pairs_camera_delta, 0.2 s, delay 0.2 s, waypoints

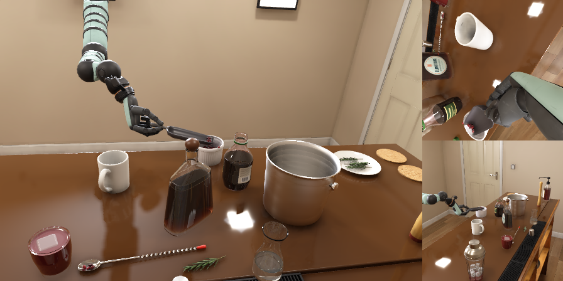R -167 -46 981, 95 31 -3, -31 94 12, 2, tips 14 37 124, 21 54 125, 5 54 125, -12 43 56, -28 40 51. Base. Camera 537, 6 -88 -46

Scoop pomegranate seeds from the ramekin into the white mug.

position x=-11 y=+10 z=+7 rotation rx=+4.2 ry=+7.4 rz=-11.6 grip=-2 thumb thumb_x=+5 thumb_y=+28 thumb_z=-12 index index_x=-2 index_y=-19 index_z=-9 middle middle_x=+0 middle_y=-11 middle_z=-5 ring ring_x=+0 ring_y=+0 ring_z=-1 little little_x=+0 little_y=-1 little_z=+0 | base forward=+0 left=+0 turn_left=+0.0
